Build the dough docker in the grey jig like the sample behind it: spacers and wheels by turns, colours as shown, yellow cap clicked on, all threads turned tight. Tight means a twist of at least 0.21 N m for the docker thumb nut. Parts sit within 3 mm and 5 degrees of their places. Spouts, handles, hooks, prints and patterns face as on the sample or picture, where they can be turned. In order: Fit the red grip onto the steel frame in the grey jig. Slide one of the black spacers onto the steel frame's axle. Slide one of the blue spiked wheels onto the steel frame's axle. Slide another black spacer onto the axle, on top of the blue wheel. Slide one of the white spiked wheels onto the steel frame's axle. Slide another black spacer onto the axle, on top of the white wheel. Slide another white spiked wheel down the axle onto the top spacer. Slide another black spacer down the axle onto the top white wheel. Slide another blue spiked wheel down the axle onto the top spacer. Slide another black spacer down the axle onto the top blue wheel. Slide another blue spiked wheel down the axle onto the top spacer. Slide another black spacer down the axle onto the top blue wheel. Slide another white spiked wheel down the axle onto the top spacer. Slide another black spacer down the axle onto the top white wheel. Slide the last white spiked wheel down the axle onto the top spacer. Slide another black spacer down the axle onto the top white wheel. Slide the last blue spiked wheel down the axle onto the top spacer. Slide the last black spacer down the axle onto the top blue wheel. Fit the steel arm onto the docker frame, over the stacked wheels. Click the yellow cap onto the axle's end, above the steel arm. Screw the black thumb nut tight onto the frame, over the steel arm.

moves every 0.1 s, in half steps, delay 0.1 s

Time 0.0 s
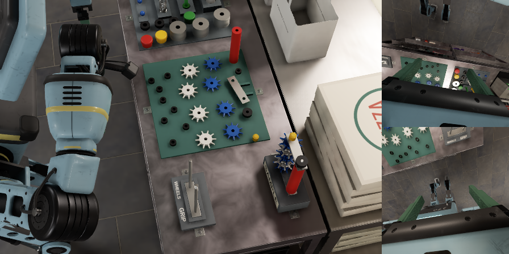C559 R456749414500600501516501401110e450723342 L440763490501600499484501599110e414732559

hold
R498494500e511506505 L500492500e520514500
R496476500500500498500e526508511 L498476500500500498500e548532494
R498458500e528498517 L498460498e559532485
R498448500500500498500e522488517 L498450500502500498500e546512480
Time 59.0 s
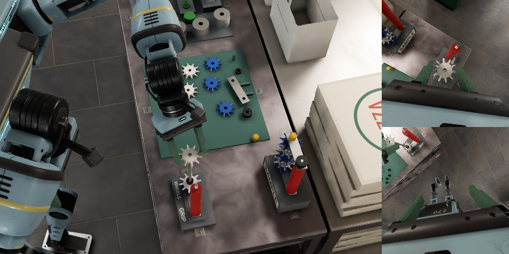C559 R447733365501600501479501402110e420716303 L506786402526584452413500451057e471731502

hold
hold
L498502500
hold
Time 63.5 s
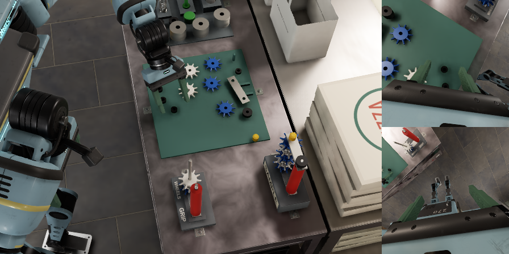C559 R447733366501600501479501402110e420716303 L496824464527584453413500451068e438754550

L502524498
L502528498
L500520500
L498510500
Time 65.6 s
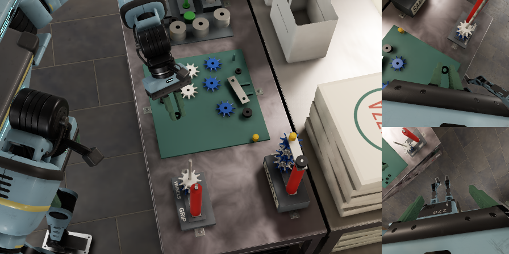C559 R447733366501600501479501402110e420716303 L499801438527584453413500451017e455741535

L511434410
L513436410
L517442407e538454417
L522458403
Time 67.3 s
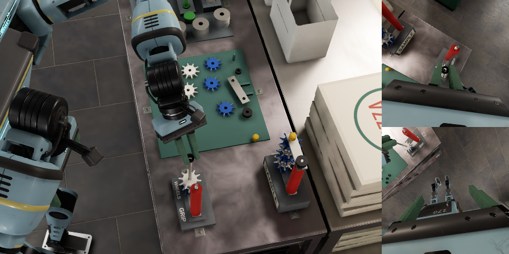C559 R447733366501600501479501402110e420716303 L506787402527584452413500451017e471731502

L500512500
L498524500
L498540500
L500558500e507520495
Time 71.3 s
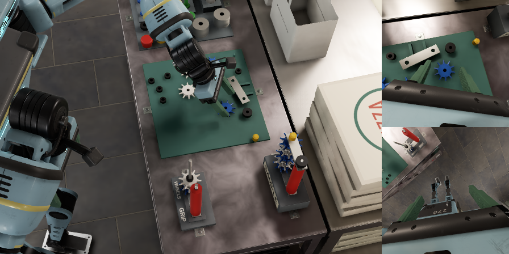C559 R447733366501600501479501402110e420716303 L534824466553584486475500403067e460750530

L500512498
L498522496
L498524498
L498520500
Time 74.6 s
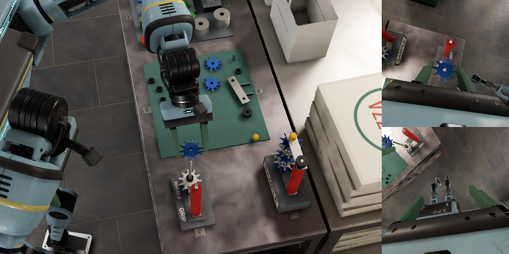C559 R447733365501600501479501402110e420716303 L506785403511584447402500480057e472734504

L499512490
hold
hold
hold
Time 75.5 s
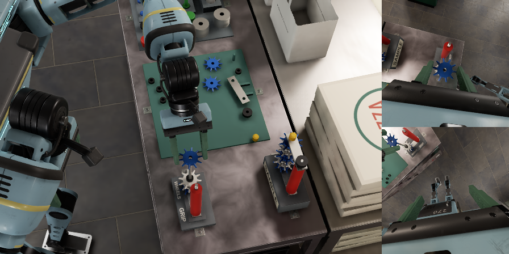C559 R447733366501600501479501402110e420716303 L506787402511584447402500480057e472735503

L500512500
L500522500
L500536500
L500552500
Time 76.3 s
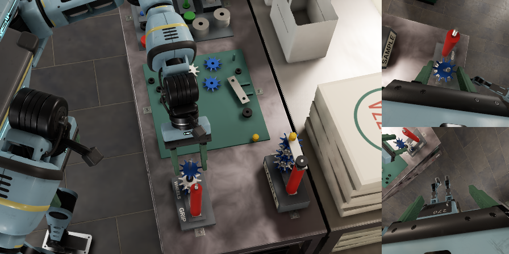C559 R447733366501600501479501402110e420716303 L506805401511584447402500480057e474745502

L500536500e503510494
L500516500
L500506500
hold
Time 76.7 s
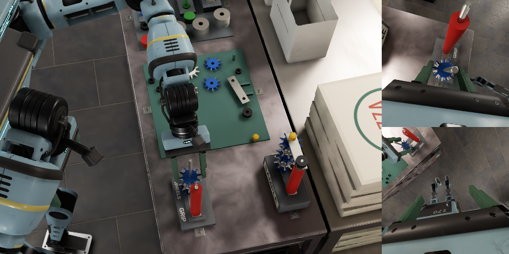C559 R447733366501600501479501402110e420716303 L506812401511584447402500480057e475746501

hold
L500500500500500500511
hold
hold
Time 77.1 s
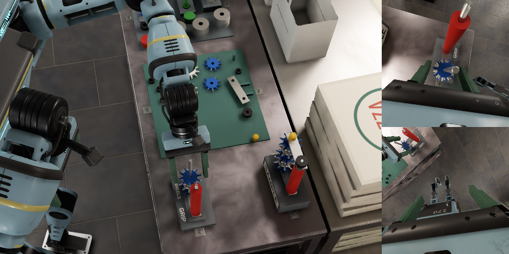C559 R447733366501600501479501402110e420716303 L506812401511584447402500480068e475746501

hold
L499498504
L496492521
L491486541
L486486568500496500500
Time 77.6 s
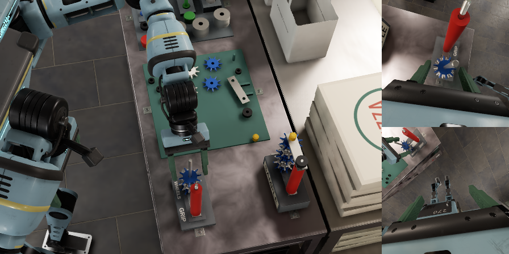C559 R447733365501600501479501402110e420716303 L505810406511584447402500480068e473745506

L482490587500494500500
L478500597500490502500
L476512598500488502500e450502587
L474520596500486500500e446508583
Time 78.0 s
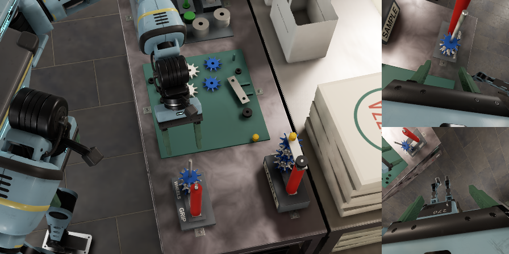C559 R447733366501600501479501402110e420716303 L501810426515584448404500473068e464745524

L473522594500486500500e441512580
L472526596500486502500e435520577
L473524594500486500500e428522573
L472526596500486500500e420524572
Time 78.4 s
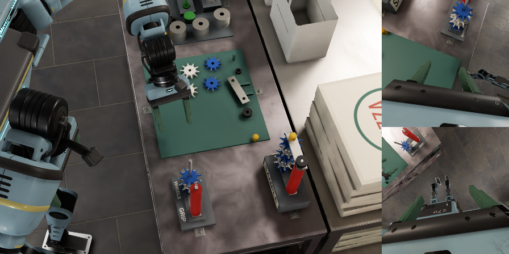C559 R447733366501600501479501402110e420715303 L495815446520584449407500463068e450749541

L471526594500486500500
L473524592500486500500
L476524586500488500500
L480526567502490502500
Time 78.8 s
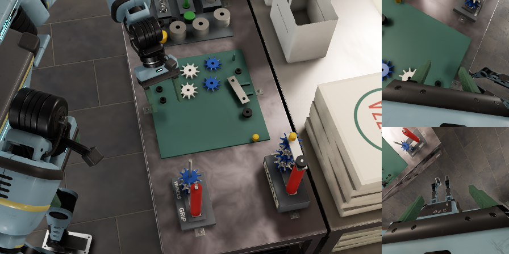C559 R446733366501600501479501402110e420716303 L489821466526583451411500454068e431756554

L487522544502494502500
L495512523
L499504508500498500500
hold
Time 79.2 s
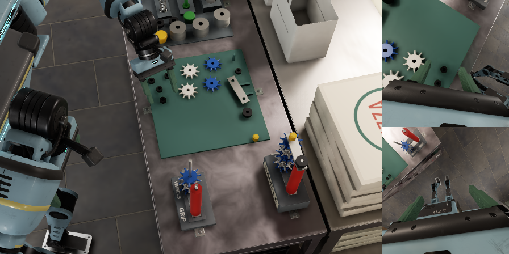C559 R447733366501600501479501402110e420716303 L487824472527584452413500451068e425758556

hold
L502514498500500500461
L502528498
L502530500
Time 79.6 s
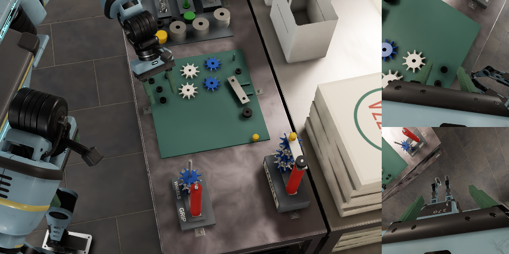C559 R447733366501600501479501402110e420716303 L488827472527584453413500451045e426758556

L500520500
L500510498
L500504500
hold
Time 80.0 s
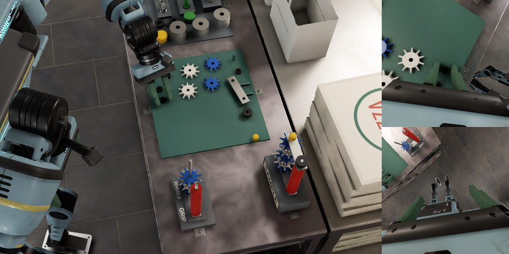C559 R446733366501600501479501402110e420716303 L488829472527584452413500451029e427758555

hold
L500502500500500500471
hold
hold
hold
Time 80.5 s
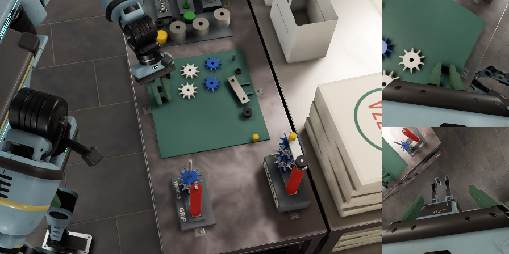C559 R447733366501600501479501402110e420716303 L488829472527584453413501451018e427758556

L498488498
L500466496
L505444479
L511432454
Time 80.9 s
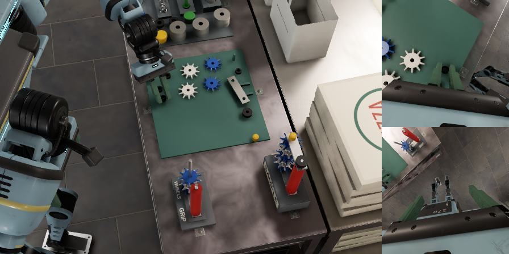C559 R447733366501600501479501402110e420716303 L488825472527584453413500451017e427758556

L518430431
L520436417e575458458
L521442411e582456446
L523442410
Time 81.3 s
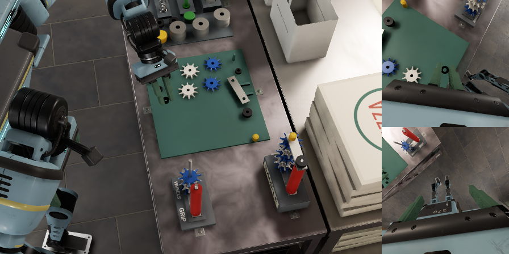C559 R447733366501600501479501402110e420716303 L491812459527584453413500451017e437752550

L521444411
L522442413
L521440411e560452428
L521442411
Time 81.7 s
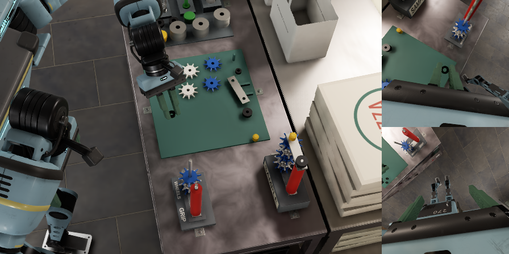C559 R447733366501600501479501402110e420716303 L496798437527584452413500451017e456741533

L521444411
L523450409500500500500
L529458406
L535474405e539476407
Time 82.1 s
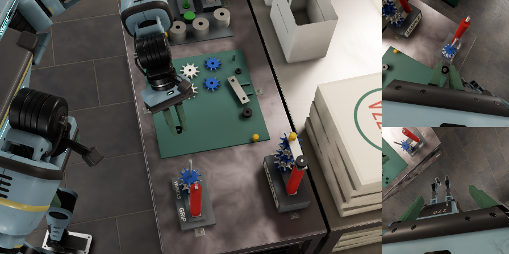C559 R447733366501600501479501402110e420716303 L501786417526584453413500451017e466733515

L530494420
L521512445
L511520472
L505512491
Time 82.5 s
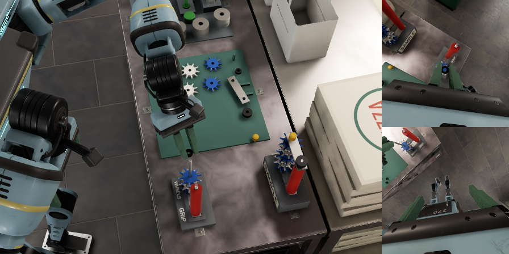C559 R447733365501600501479501402110e420716303 L506786402526584453413500451017e472733502

hold
hold
L500500500
hold
L498502500
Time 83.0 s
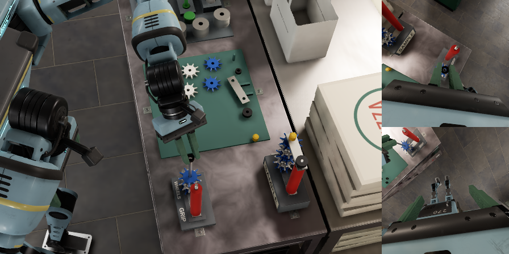C559 R447733366501600501479501402110e420716303 L506787402527584452413500451017e472733502

hold
L498504500
L500508500
L500510500
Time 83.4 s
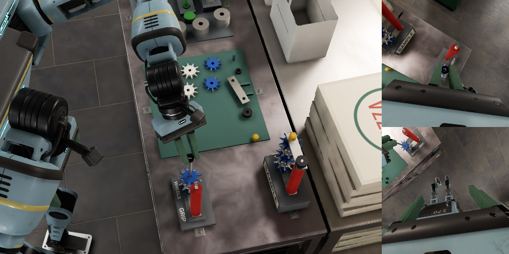C559 R447733366501600501479501402110e420716303 L506788402527584452413500451017e472733502

L500520500
L500538500
L500562500
L500580500e509530495
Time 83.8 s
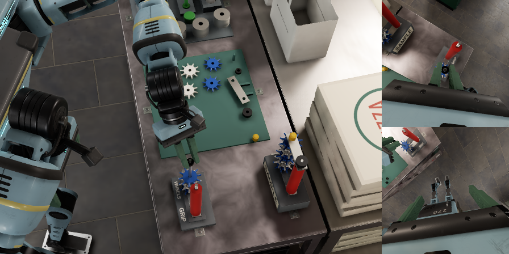C559 R447733366501600501479501402110e420716303 L506796402526584452413500451017e473737502

L500580500
L500564500
L500540500
hold
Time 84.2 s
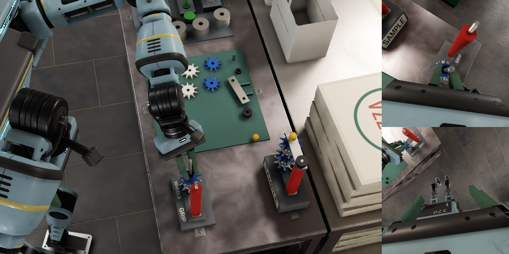C559 R447733366501600501479501402110e420716303 L506810402526584452413500451017e475743501

hold
hold
L500500500500500500540
L500500500500500500540
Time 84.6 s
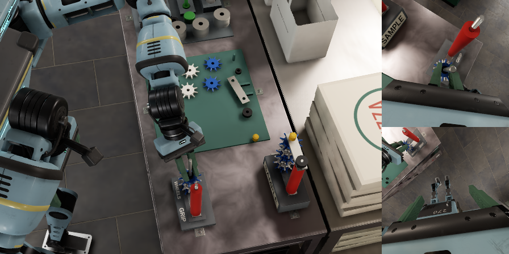C559 R447733366501600501479501402110e420716303 L506810402527584452413500451026e475743501

L500500500500500500540
L500500500500500500528
hold
hold
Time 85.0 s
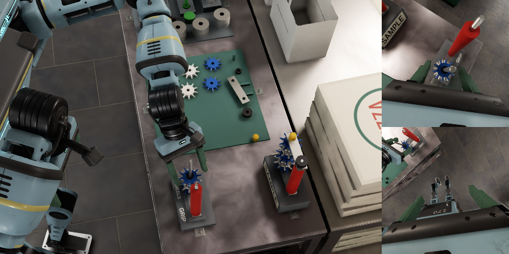C559 R447733366501600501479501402110e420716303 L506810402527584452413500451068e475743501

L493496511
L483488528
L472484554500496500500
L466486581500490500500e467484577
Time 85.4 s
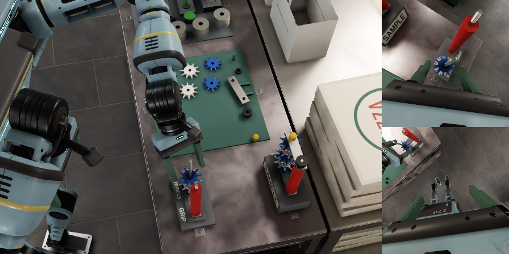C559 R447733365501600501479501402110e420716303 L503808408527584453413500450068e472742507

L476496598500486500500
L503510602500482500500
L525522602502480502500
L535524601502480502500e458516568
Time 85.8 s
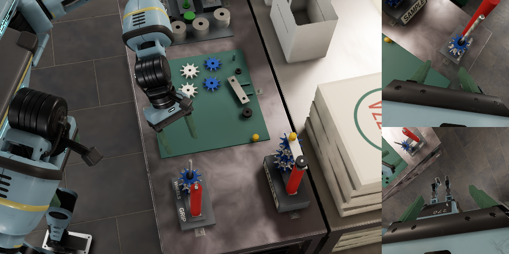C559 R446733366501600501479501402110e420716303 L501809426532584456419500441068e466742521

L537522602500480500500e453514564
L537522602500480500500e454518556
L539522602500478500500e456518550
L539526602500478500500
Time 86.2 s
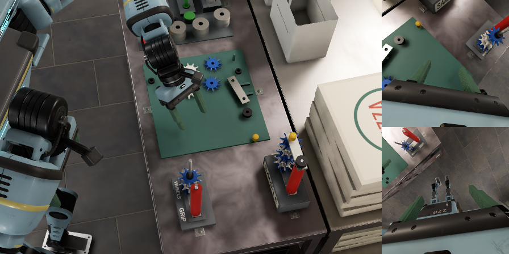C559 R446733366501600501479501402110e420716303 L510814451539584462431499428068e454747537

L539524602502480500500
L537522602502480500500
L537524600500478500500
L536524598500478500500e469510524
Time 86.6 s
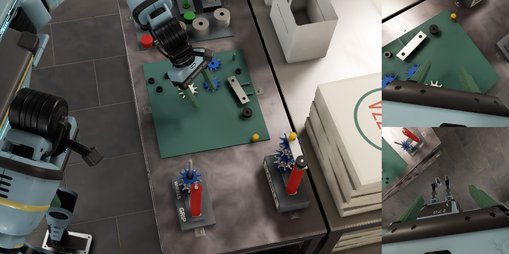C559 R447733366501600501479501402110e420716303 L518819470544584468441500419068e446751544

L531524585500482500500e476506517
L524522562500488500500
L515516536500492500500
L506508515
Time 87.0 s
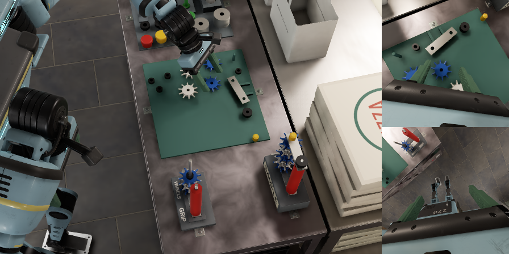C559 R447733366501600501479501402110e420716303 L524824487547584473451499413068e441753548

hold
hold
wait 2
L498512498502502500500
L498524496
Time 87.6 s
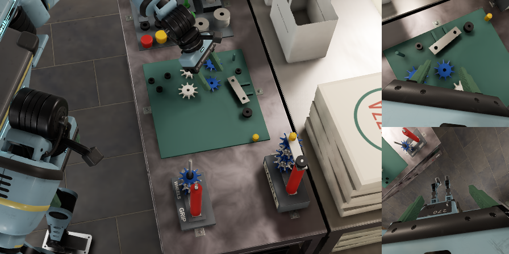C559 R447733366501600501479501402110e420716303 L524825487547584473451500413068e441754548

L500526498500502500500
L500520500
L500512500
hold
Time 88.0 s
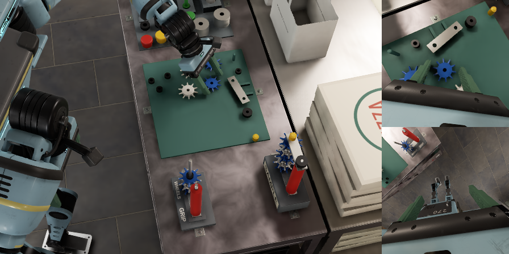C559 R447733366501600501479501402110e420716303 L524829487547584473450500413068e442755547

hold
hold
L500500500500500500460
L500500500500500500460
L500500500500500500460
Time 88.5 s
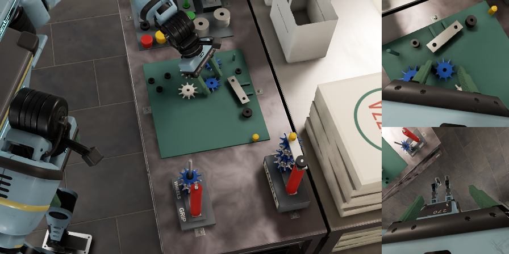C559 R447733366501600501479501402110e420716303 L524829487547584473450500413057e442755547

L500500500500500500490
L500488500500500500490
L500466498500500500490
L495446478500506500500
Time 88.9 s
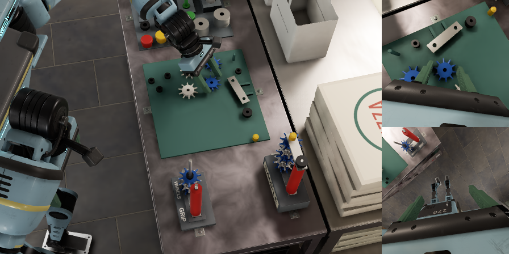C559 R447733366501600501479501402110e420716303 L524826487547584473450500413057e441754548

L486436449500512500500
L479436424500516500500e518474486
L477442410500518500500e528470478
L476450406500518500500e535474472
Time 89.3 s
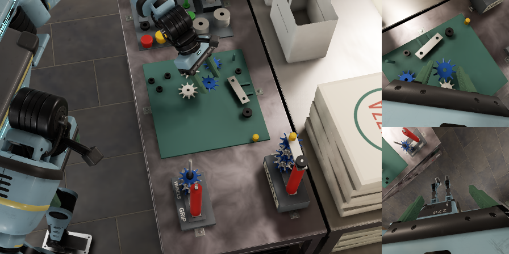C559 R447733366501600501479501402110e420716303 L520813473544584468441500419057e444749546

L474452404500518500500e536472467
L472450405500520500500
L474448404498520500500
L474454404500518502500
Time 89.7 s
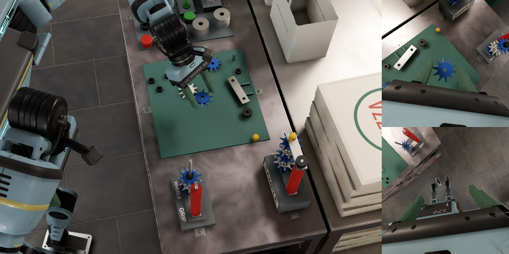C559 R447733366501600501479501402110e420715303 L515803455540584463432501427057e450745540

L476450404500518500500e538464451
L474450406500518500500e536462447
L474452406498518500500e533462444
L476452404498518500500
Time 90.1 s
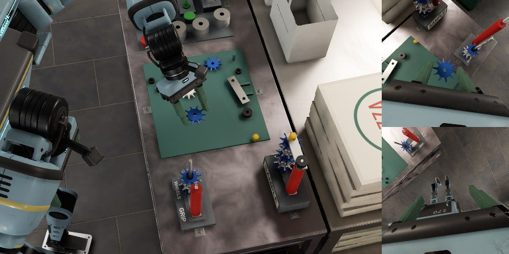C559 R447733366501600501479501402110e420716303 L508792432534584457422500438057e461736526

L478456402500518500500
L488466401500518500500
L497480398500516500500
L505496413498512500500e529490424
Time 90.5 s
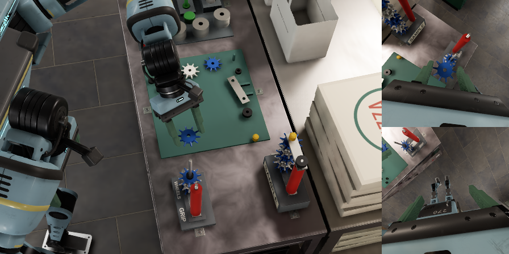C559 R447733366501600501479501402110e420716303 L505784410528584454414500449057e468731510

L507512441e519498445
L505518471
L501510490
hold
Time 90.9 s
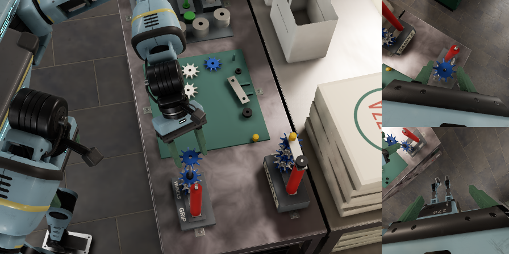C559 R447733366501600501479501402110e420716303 L506787402527584452413500451057e471731502

L500500500
hold
hold
L500502502
hold
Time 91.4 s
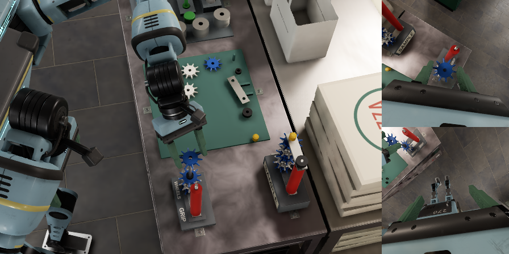C559 R447733366501600501479501402110e420716303 L506787402527584452413500451057e471731502

L500504500
L500506500
L500510500
L500520500
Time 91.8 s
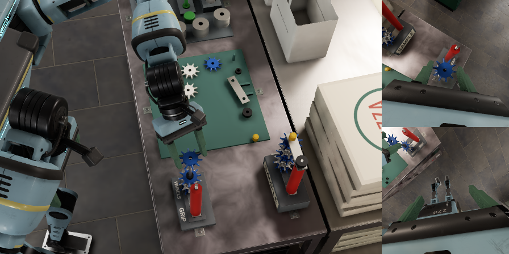C559 R447733366501600501479501402110e420716303 L506788402527584452413500451057e472732502

L500536500
L500554500
L500572500
L500574500
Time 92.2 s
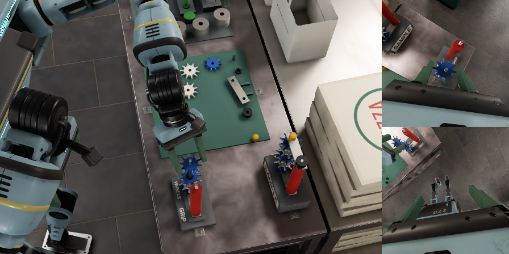C559 R447733366501600501479501402110e420716303 L506799402527584452413500451057e473737501

L500560500
L500534500e503510496
L500514500
hold
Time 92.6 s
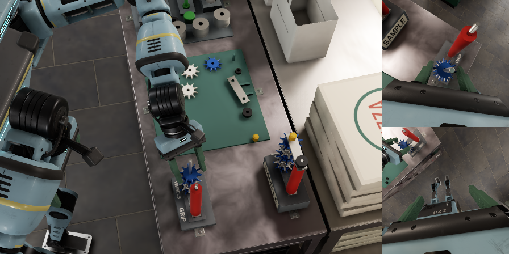C559 R447733366501600501479501402110e420716303 L506808402527584452413500451057e474741500

hold
hold
L500500502502500500511
hold
L500500500500500500500
